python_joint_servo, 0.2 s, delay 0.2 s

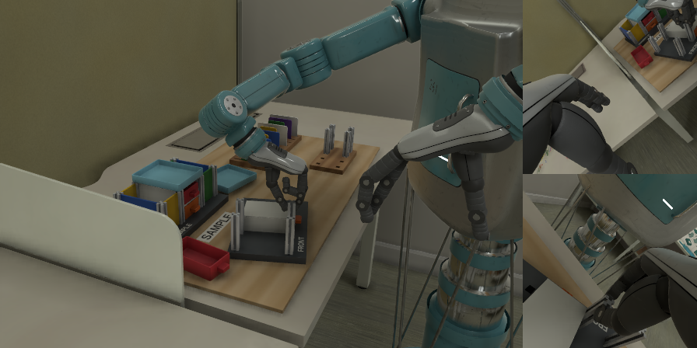R joints 74 5 -82 57 107 -100 -113, 407 -21 843, -12 2 -99, -96 24 12, 0, tips 16 37 124, 16 57 124, 6 45 62. L joints 52 119 -52 139 106 -36 -8, 329 362 1022, 0 0 -100, -87 50 0, 96, tips 15 12 123, 21 -106 124, 4 -106 125. Torso joints 296. Base. Camera 561 808 1278, -11 -91 -40, -99 11 2
right.servo_j([1.286, 0.080, -1.430, 0.991, 1.865, -1.751, -1.968])
right.gripper.move(0.000)
right.move_thumb(0.016, 0.037, 0.124)
right.move_index(0.016, 0.057, 0.124)
right.move_middle(0.006, 0.045, 0.062)
left.servo_j([0.904, 2.074, -0.909, 2.421, 1.845, -0.622, -0.136])
left.gripper.move(0.096)
left.move_thumb(0.015, 0.012, 0.123)
left.move_index(0.021, -0.106, 0.124)
left.move_middle(0.004, -0.106, 0.125)
torso.move(0.296)
base.move(0.000, 0.000, 0.000)

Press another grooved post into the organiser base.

right.servo_j([1.271, 0.063, -1.436, 0.949, 1.849, -1.745, -1.999])
right.move_thumb(0.021, 0.055, 0.117)
right.move_index(0.019, 0.041, 0.118)
right.move_middle(0.006, 0.045, 0.063)
left.servo_j([0.901, 2.070, -0.905, 2.418, 1.843, -0.624, -0.133])
